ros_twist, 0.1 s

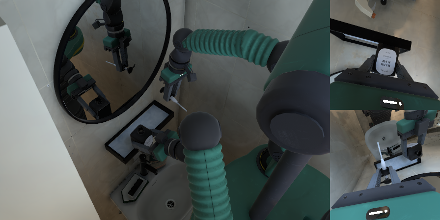R 499 -176 1396, 14 7 -99, 12 99 9, 28. L 512 -20 1278, 90 3 -43, -4 100 -1, 65. Base. Camera 53 422 2218, 39 -50 -77, -78 -62 0

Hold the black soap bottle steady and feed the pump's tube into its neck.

right_twist: {linear: {x: -0.013, y: 0.091, z: 0.119}, angular: {x: -0.07, y: -0.45, z: 1.43}}
right_gripper: {position: 0.000}
left_twist: {linear: {x: -0.037, y: -0.005, z: 0.002}, angular: {x: 0.00, y: 0.00, z: -0.06}}
left_gripper: {position: 0.055}
cmd_vel: {linear: {x: 0.000, y: 0.000}, angular: {z: 0.00}}
